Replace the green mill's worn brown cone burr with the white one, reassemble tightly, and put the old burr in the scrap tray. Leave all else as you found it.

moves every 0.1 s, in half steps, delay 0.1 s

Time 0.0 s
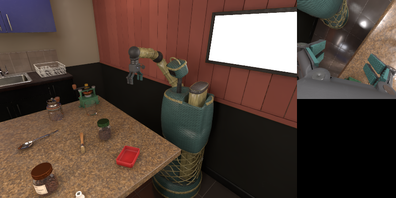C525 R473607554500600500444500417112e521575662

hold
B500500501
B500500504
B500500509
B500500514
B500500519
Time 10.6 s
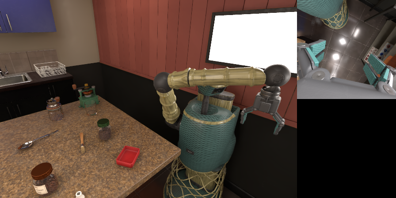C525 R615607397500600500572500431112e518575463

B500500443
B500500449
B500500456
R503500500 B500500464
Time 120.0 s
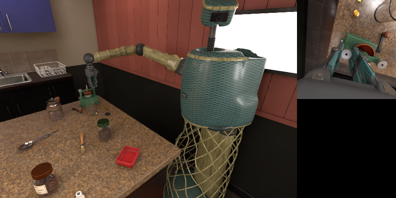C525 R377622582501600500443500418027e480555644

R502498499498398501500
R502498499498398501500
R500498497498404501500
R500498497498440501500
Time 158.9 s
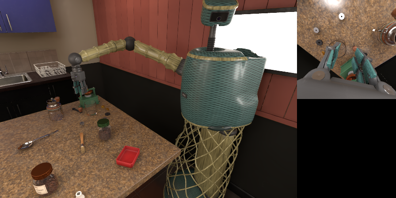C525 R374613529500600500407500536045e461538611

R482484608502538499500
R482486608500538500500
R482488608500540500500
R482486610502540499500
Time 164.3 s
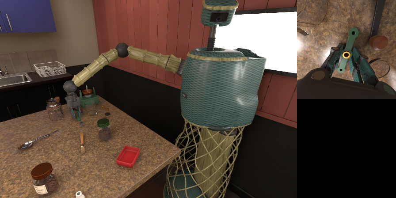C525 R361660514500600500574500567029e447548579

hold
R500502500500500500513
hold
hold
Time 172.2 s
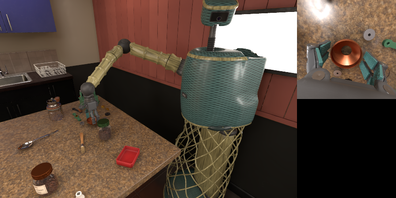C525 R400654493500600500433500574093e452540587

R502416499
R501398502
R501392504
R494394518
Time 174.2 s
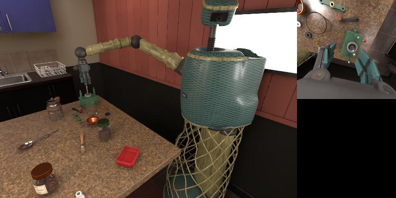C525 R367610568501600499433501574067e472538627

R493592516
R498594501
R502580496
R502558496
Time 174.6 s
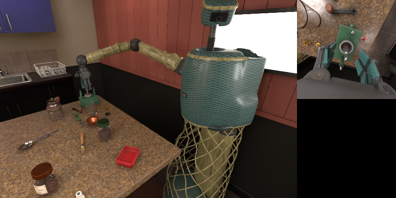C525 R365629573501600500433500574067e469545627

R503544497
R502530499
R502512499
hold
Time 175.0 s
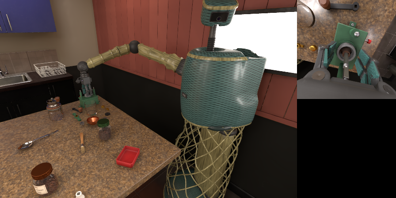C525 R365638572500600500433500574067e468547627

R503498497501500502460
R502498499501500502460
R502498499500500500460
R502498499500500500460
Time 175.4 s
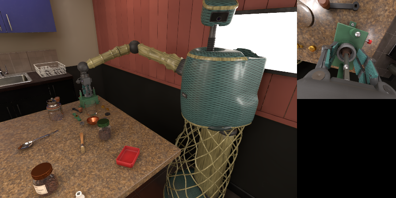C525 R365638572500600501433500574052e468547627

R502498499500500500490
R502498499500500500490
R500498497500500500490
hold
hold
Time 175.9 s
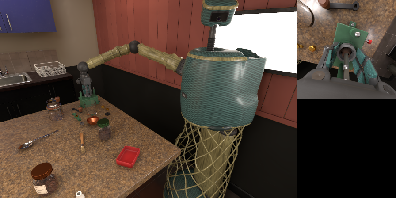C525 R365638572500600500433500574051e468547627

hold
hold
R502476499
R502452499
R502424499
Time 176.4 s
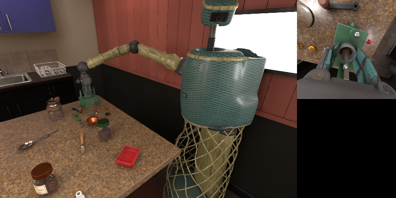C525 R365635572500600500433500574051e469546627

R503406497
R502392496
R505396493
R527422476
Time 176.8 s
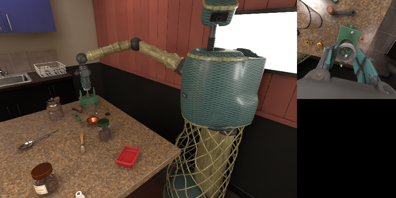C525 R366615572500600500433500574051e472538628

R553456454
R574486439
R584504432
R587512429
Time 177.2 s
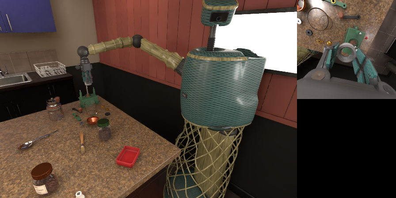C525 R377607562499600501433499574051e477534631

R586514428
R587514426
R588514428e508496506
R587514429e503500503
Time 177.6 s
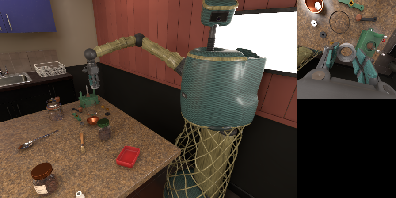C525 R396610548499600501433499574051e479532633

R587514429e500494497
R586514428
R586514428
R587516426
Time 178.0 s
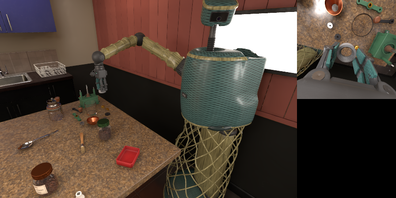C525 R414613533499600501433499574051e479530631

R585522431
R578540437
R564562445
R544586462
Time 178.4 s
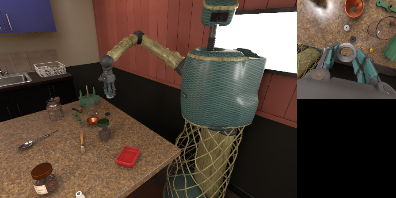C525 R431620519499600501433499574051e475527624

R526602479
R512606490
R503602497e469544484
R500588500
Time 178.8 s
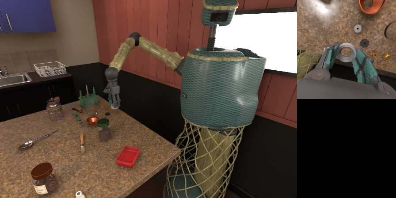C525 R436641515500600501433499574051e468534619

R500570500
R500550500
R503538500
R502520499
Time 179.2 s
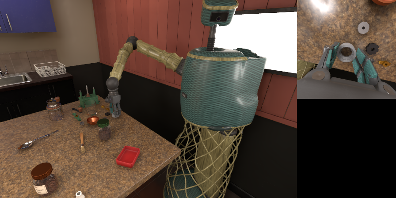C525 R436655515500600500433500574051e464539616

R502506499
hold
R500506500
hold
R500504500
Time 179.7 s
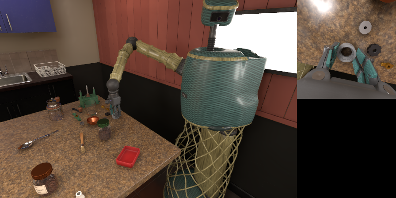C525 R436656515500600501433500574051e464539616

R500502500500500500513
hold
hold
hold
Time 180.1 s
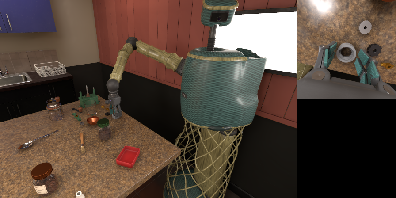C525 R436657515500600501433500574065e464539616

R502494499
R502478499
R502456499500500500469
R502432499
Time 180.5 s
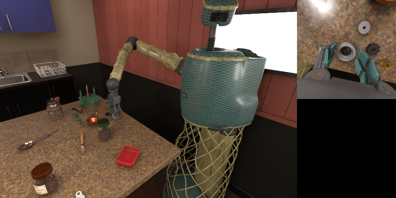C525 R436652515500600500433500574061e466537617

R502414499
R500402500
R496396501
R482398512e531478529
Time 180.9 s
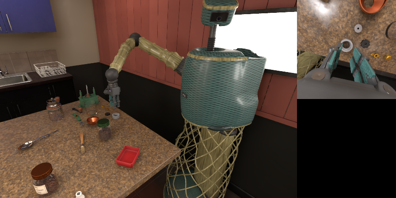C525 R436632515500600500433499574034e472529622

R466408528e529488533
R446432544e527496533
R430454557
R422474563
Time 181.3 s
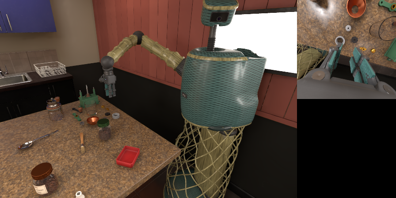C525 R425616524500600500433500574034e478528629

R418484567500500500500
R418490567
R418490567
R418490564
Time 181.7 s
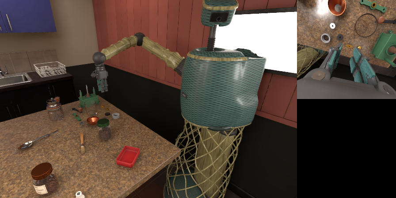C525 R407613539501600500433501574034e479532633

R419490566
R419490566
R418490567
R418490567
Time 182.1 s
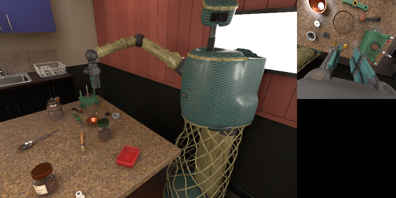C525 R390611553501600500433501574034e478534633

R417488565
R418488564
R422494563
R436522552
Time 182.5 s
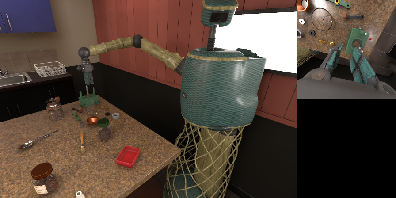C525 R372608567501600499433501574034e474536629

R452554536
R474580519
R493592504
R503582497
